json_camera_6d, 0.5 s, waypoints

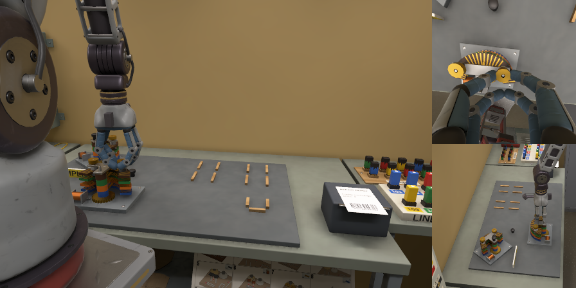R -240 46 739, -1 95 30, 100 1 -1, 19, tips 19 -18 147, 18 17 146, -18 7 143, -18 -7 143. Base. Camera 388, 1 -95 -31
{"arm": {"position": [-0.240, 0.046, 0.739], "rotation": [0.012, -0.300, 0.954, 1.000, 0.010, -0.009], "gripper": 0.019, "thumb": [0.019, -0.018, 0.147], "index": [0.018, 0.017, 0.146], "middle": [-0.018, 0.007, 0.143], "ring": [-0.018, -0.007, 0.143]}, "base": [0.000, 0.000, 0.000]}

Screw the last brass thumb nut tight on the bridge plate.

{"arm": {"position": [-0.256, 0.042, 0.749], "rotation": [0.932, -0.107, 0.347, 0.363, 0.287, -0.887], "gripper": 0.006, "thumb": [0.018, -0.019, 0.147], "index": [0.018, 0.016, 0.146], "middle": [-0.018, 0.008, 0.143], "ring": [-0.018, -0.008, 0.143]}, "base": [0.000, 0.000, 0.000]}
